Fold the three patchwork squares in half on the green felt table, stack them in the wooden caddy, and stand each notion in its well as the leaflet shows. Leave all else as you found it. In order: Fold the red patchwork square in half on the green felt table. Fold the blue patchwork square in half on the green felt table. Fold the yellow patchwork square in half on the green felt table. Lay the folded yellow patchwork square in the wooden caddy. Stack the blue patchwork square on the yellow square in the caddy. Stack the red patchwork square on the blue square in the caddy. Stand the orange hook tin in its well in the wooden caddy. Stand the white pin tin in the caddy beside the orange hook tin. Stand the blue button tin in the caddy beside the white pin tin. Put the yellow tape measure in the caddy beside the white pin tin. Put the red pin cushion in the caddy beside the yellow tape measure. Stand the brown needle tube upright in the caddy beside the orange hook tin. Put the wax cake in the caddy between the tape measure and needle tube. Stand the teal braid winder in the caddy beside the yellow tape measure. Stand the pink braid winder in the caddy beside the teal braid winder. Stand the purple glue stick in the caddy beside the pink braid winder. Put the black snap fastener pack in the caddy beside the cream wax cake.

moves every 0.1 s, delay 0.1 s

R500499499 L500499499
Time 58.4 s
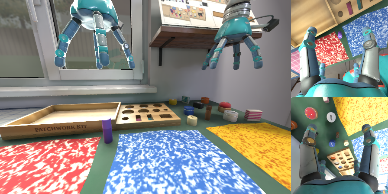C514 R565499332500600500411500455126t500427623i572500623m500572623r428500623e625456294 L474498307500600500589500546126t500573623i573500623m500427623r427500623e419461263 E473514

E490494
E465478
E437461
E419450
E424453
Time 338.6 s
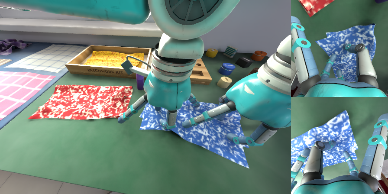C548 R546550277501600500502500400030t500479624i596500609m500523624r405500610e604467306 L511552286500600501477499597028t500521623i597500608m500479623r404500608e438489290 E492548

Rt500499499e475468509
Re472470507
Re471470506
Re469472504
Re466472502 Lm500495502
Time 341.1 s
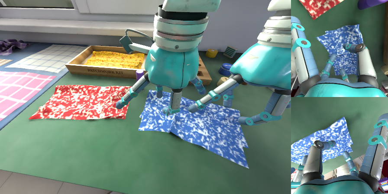C548 R549545279503598479501479402030t500478623i596500609m500522623r405500610e569425303 L512545289500600502478498598030t500522623i597500608m500479623r404500608e439488291 E492548

R507495512502501500500e525501499 L502493516
R507497512506503500500e512498497 L502497516501501500500
R505498511507503501500e509498498 L502499515
R505498510507502501500e511500499 L502499514
R506499509506502501500e513502499 L502500513501501500500
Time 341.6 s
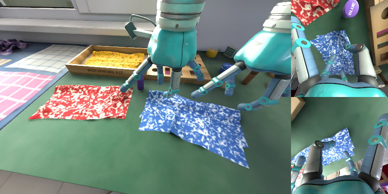C548 R552544286501599486498486401030t500478623i596500609m500522623r405500610e581424302 L513543298500600502479498598029t500522623i597500608m500479623r404500608e441485292 E492548

R505499508506502501500e515504499 L501500512
R504499507506502501500e516505499 L501500510
R503498505505501501500e515506499 L501500507
R502498502503501500500 L501499504
R500499500
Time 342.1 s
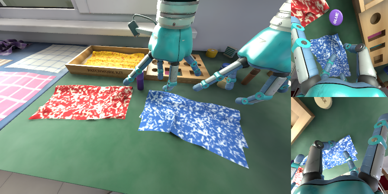C548 R554544291499600496496496400030t500478623i596500609m500522623r405500610e589426301 L514544304500600503480497598029t500522623i597500608m500479623r404500608e442484292 E492548

L500499499
hold
hold
R500501499501501500500 L500501499500502500500
R500503499e508511503 L500504499500504500500
R499506498501502500500e511515505 L500507500499505500500
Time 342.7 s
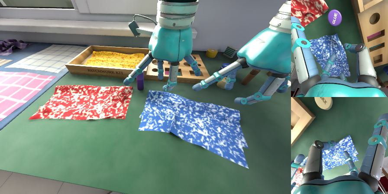C548 R554545291499600497495497400030t500478623i596500609m500522623r405500610e590427301 L514544304500600503481497598029t500522623i597500608m500479623r404500608e442484292 E492548

R499508498501503500500e509517505 L500508500499505501500
R499509498502502500500e508519505 L500509499499506501500
R500509498502502500500e508518505 L500509500499506500500
R500509497501502500500e507518505 L500509500499505500500
R499509498501502500500e506517505 L500510499499504500500
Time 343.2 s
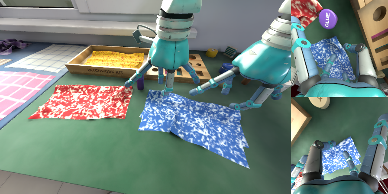C548 R553545291499600499491499400030t500478623i596500609m500522623r405500610e594432305 L513545305500600501491499600029t500522623i597500608m500479623r404500608e442483291 E492548

R500509498e505516504 L500509500500503500500
R500508498e506515503 L500508500
R500507498e506514502 L501507499
R500505499e505512501 L501505499
Re503507500
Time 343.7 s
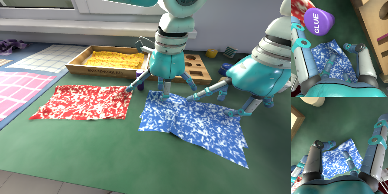C548 R554554289499600500489500401030t500478623i596500609m500522623r405500610e598445306 L514555305500600501496499600029t500522623i597500608m500479623r404500608e444489290 E492548

hold
hold
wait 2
R500499499
R500500499 L500500499
R500501499 L500501499
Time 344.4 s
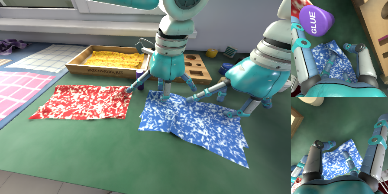C548 R553555289499600500489500401030t500478623i596500609m500522623r405500610e599446306 L514555305500600501496499600029t500522623i597500608m500479623r404500608e444490290 E492548

L500502499
R500500499
hold
R500499500500500499500 Lm500499501
hold
L500500500500500500500
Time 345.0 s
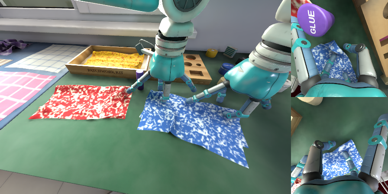C548 R553556289500600500489500401029t500478623i596500609m500521623r405500610e598447306 L514556304500600501496499600029t500522623i597500608m500480622r404500608e444490290 E492548

hold
R500500500
L500501500m500498501
R500501500
Lm500498502
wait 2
R500500500t500505500m500496500 Lt500495500m500504501
